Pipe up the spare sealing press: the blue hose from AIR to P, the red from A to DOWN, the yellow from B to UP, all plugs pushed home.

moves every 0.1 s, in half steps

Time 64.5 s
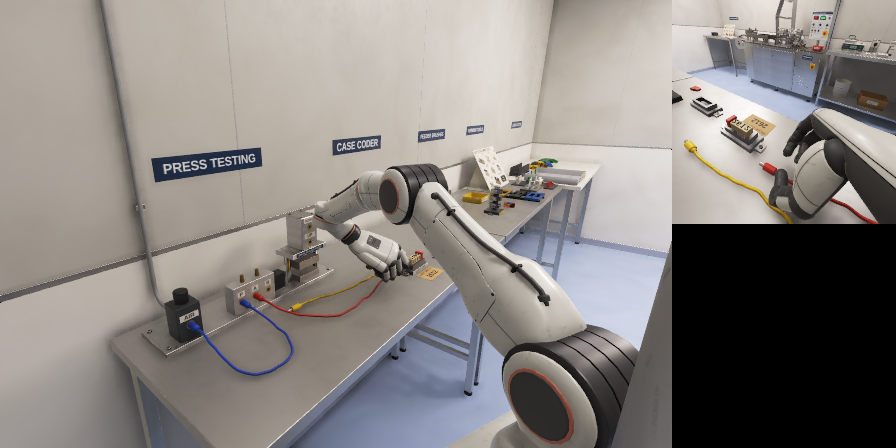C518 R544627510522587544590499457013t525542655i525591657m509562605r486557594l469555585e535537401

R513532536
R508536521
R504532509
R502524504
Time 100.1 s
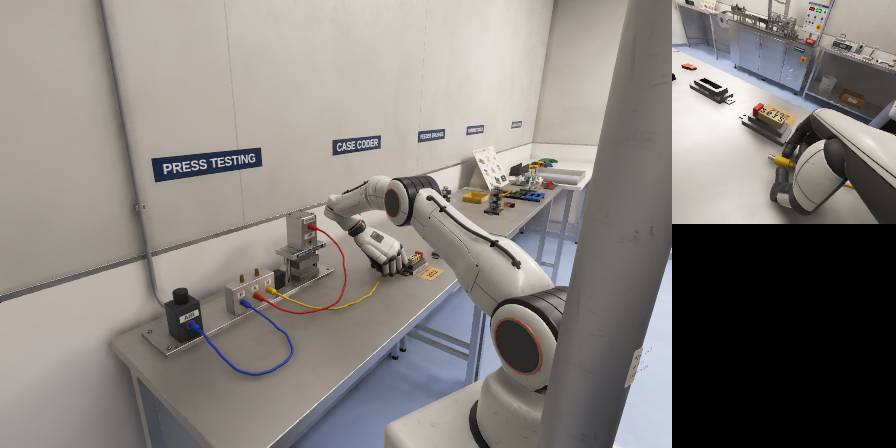C518 R548636528518594529585500447004t525548655i525585657m509561605r486557594l469556584e542548430

Rt500503500i501495500
Rt500503500i500499500
Rt500504498i501495497m500500499r500500499
Rt502515492i503485491m500500496r500501496l501500497
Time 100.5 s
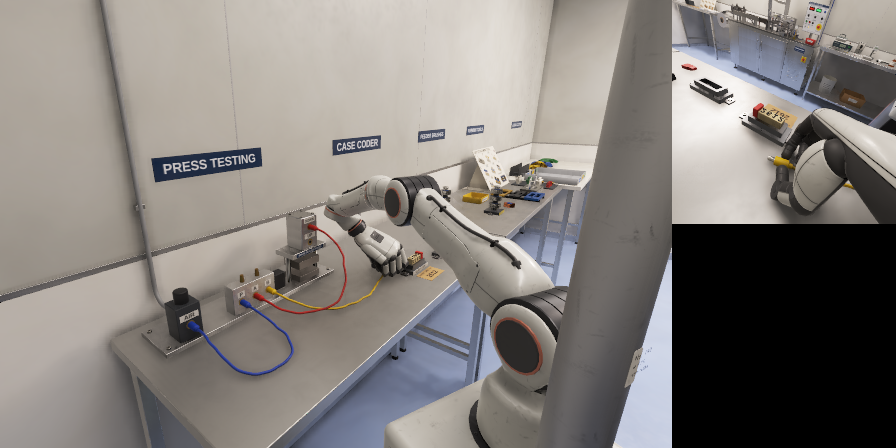C518 R548635528518594529585500447002t525549655i526583657m509561605r486557594l469556584e542548430

Rt503524486i505476484m500500495r500500496l501501496
Rt503526485i505475483m500500495r500500496
Rt503523488i504477487m500500495r500500496l501501496
R501498497t502519491i503481490m500500496r500500496
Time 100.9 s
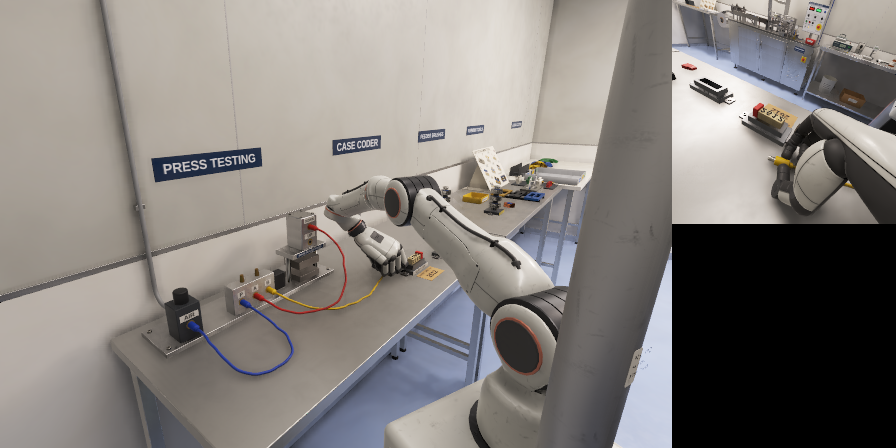C518 R548636528518594529585500447000t525551653i526580655m509562599r486557588l470557580e542548430

Rt502515494i502485493m500500496r500501496l501501497
Rt502512495i501488494m500500496r500501496l500501497
Rm500500496r499501496l500501497
Rm500500496r499501496l500501497
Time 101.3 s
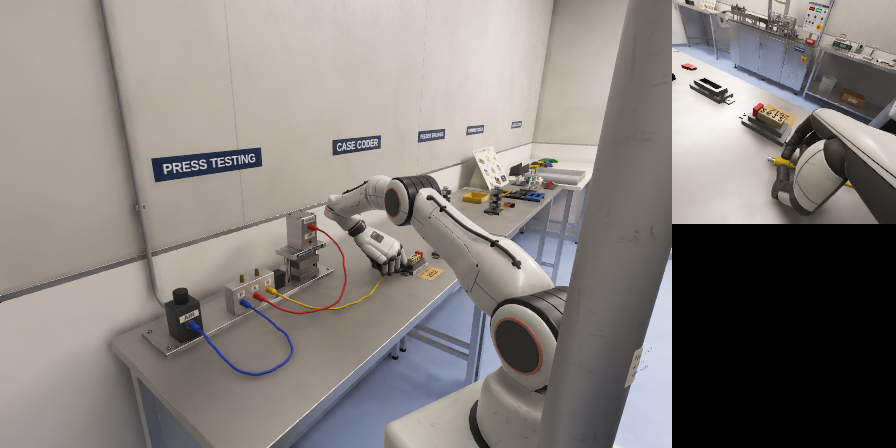C518 R548635528518594529585500447000t524550654i526580656m509562593r486558583l470558575e542547430

hold
Rm500501497r500502497l500501498
R499500498
Rm500502499r500502498
hold
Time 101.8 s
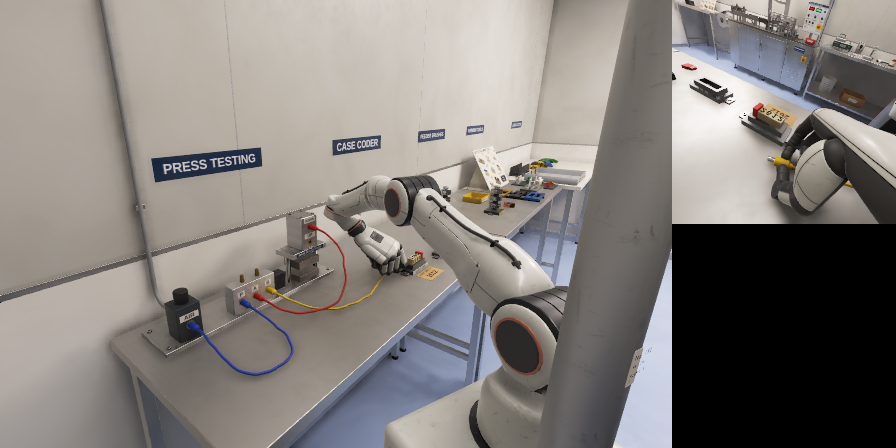C518 R547636528518594529585500447000t524550654i526580656m509563589r486560579l469559573e542547430

Rt503515492i503486492
Rt503518491i503483491
R501492497t503522488i504479488
R501478497t504524487i505478487
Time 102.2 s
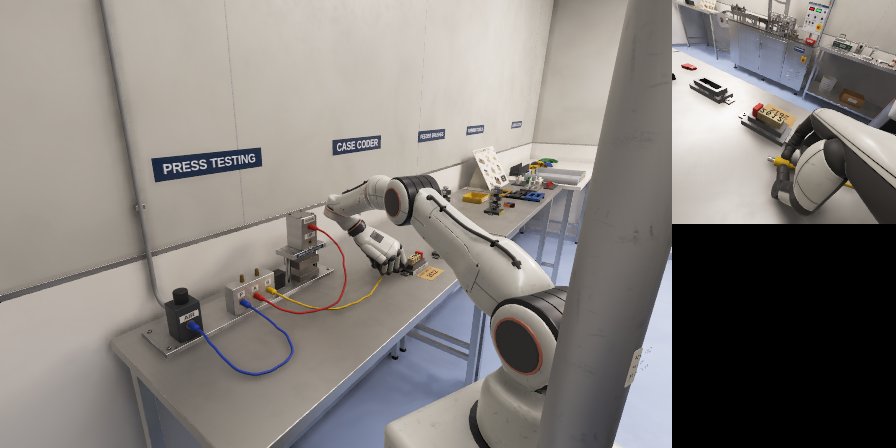C518 R547635527518594529585500447000t524551654i526580656m509564589r486560579l469559572e542547430

R501460497500498500500t504525486i505477486
R501444497
R495438494497492499500t504526485i505476485
R485440492494480496500t505527484i506475484
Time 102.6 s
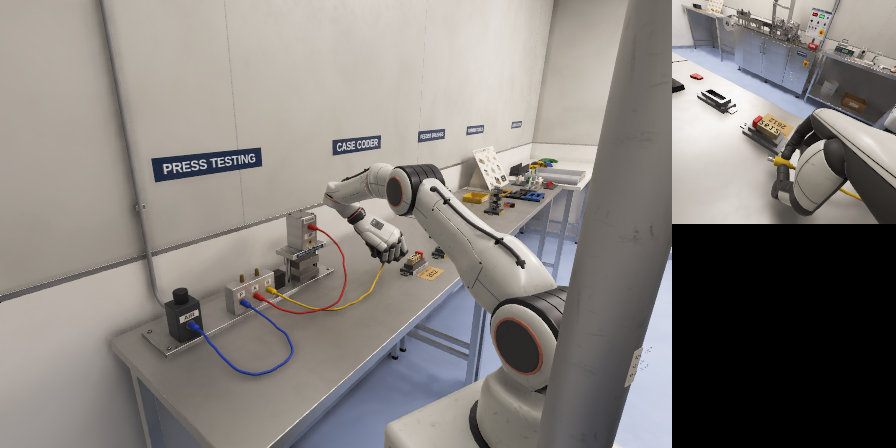C518 R546623527517594529587499452000t525551654i526580656m509564589r486560579l469559572e542541428

R478450486494470496500
R474462483494466496500
R476470483494464496500
R474478483494464496500
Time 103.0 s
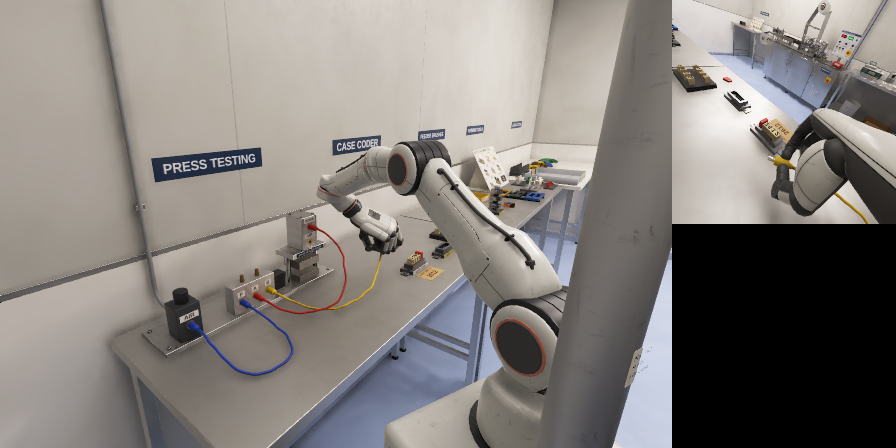C518 R541616524512595528597495476000t525551654i526580656m509564589r486560579l469559572e542529420

R474480483495464498500
R474482483496464500500
R474482482496464502500
R471482481498464501500
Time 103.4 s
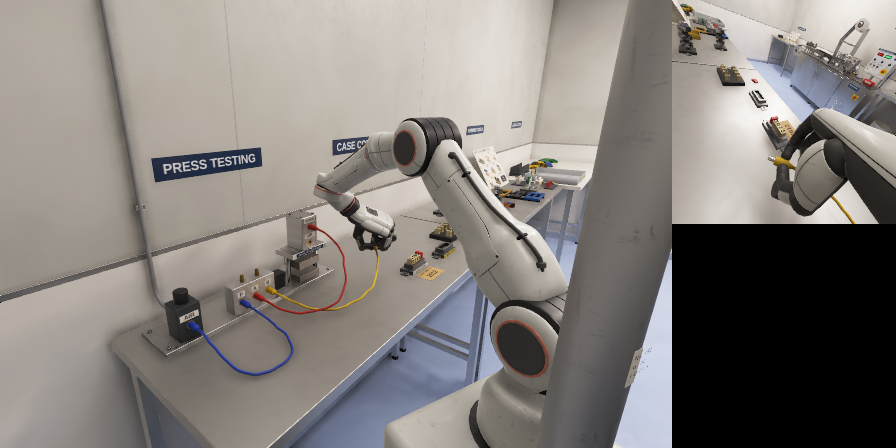C518 R534613520504596527600494504000t525551654i526580656m509564589r486560579l469559572e542518412

R471482481498464501500
R474482482499464503500
R471482481500464504500
R471480481500464504500
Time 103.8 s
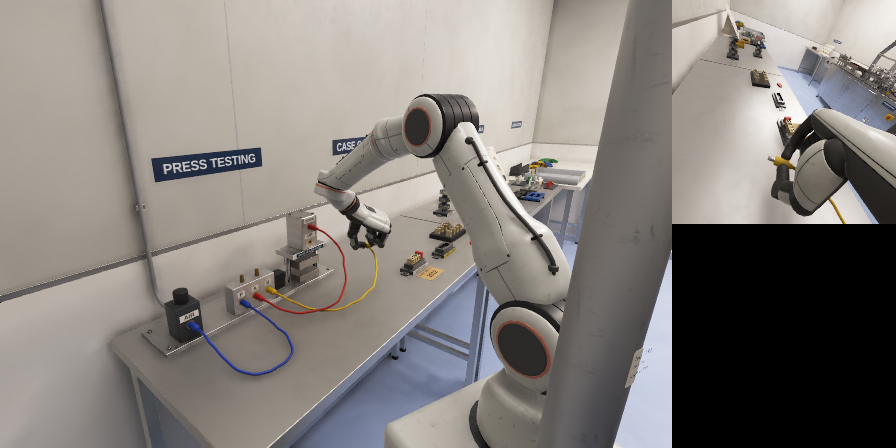C518 R527609517495596527595496531000t525551654i526580656m509564589r486560579l469559572e545509403

R471480481501464506500
R471480481501464506500
R469480477503464505500
R464480475505464506500
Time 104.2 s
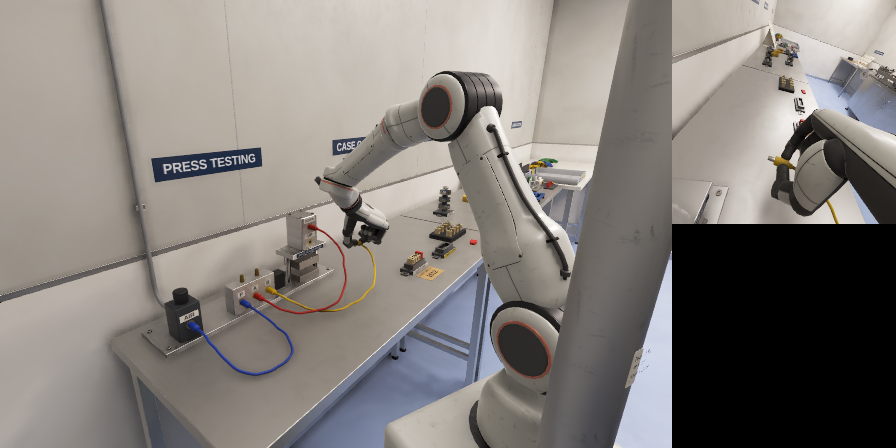C518 R519605512485595525583499556000t525551654i526580656m509564589r486560579l469559572e550501394

R453482467504466509500
R441482460503470507500
R434486454503478505500
R436492453502488504500
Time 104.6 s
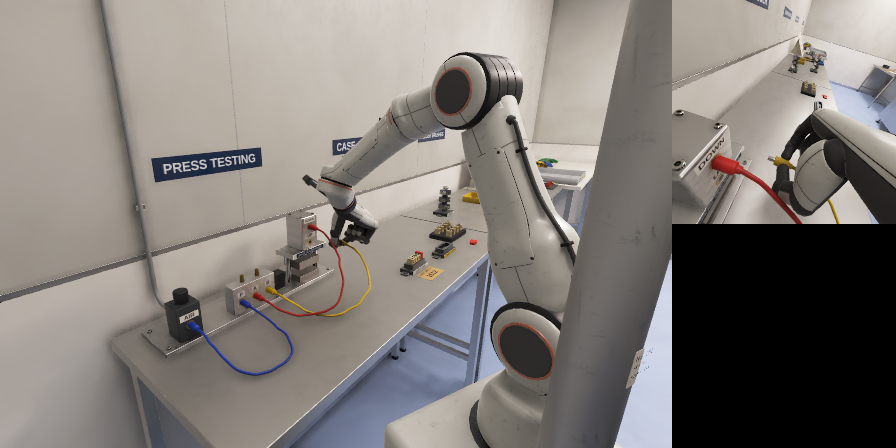C518 R505602504476594524571500571000t525551654i526580656m509564589r486560579l469559572e552496385

R444496458t504528484i506473483
R454498464
R471498476
R488498488
